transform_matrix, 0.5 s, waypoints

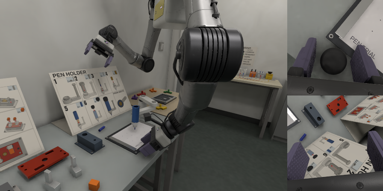R 363 34 341, 21 74 -64, 80 24 55, 94. L 153 279 33, 71 -13 -70, -17 -98 0, 56. Base. Camera 243 810 418, -13 -94 -31, -99 11 6
right matrix: -0.564 0.798 0.213 0.363 0.625 0.244 0.741 0.034 0.540 0.551 -0.636 0.341; gripper: 0.094
left matrix: 0.685 -0.173 0.707 0.153 -0.117 -0.985 -0.128 0.279 0.719 0.005 -0.695 0.033; gripper: 0.056
base: 0.000 0.000 0.000

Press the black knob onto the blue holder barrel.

right matrix: -0.564 0.798 0.213 0.363 0.625 0.243 0.742 0.034 0.540 0.551 -0.636 0.341
left matrix: 0.686 -0.173 0.707 0.153 -0.118 -0.985 -0.127 0.280 0.718 0.004 -0.696 0.033; gripper: 0.018
